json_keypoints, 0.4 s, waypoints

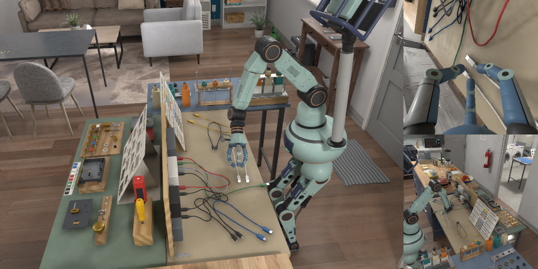R 408 242 917, 9 73 -68, -6 -67 -74, 27, tips 0 -21 147, 18 11 147, -19 11 146. Base. Camera 707 1479 1965, -8 -82 -57, -99 11 -2
{"arm": {"points": [396.5, 154.9, 998.1, 409.2, 258.2, 934.1, 406.1, 226.8, 899.7], "thumb": [0.0, -21.3, 146.7], "index": [18.4, 10.5, 146.6], "middle": [-18.7, 10.6, 146.4]}, "base": [0.0, 0.0, 0.000]}

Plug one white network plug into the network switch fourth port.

{"arm": {"points": [399.7, 189.3, 979.7, 411.9, 292.1, 914.7, 408.6, 260.4, 880.6], "thumb": [0.0, -22.3, 146.7], "index": [19.4, 11.5, 146.6], "middle": [-18.7, 10.7, 146.3]}}
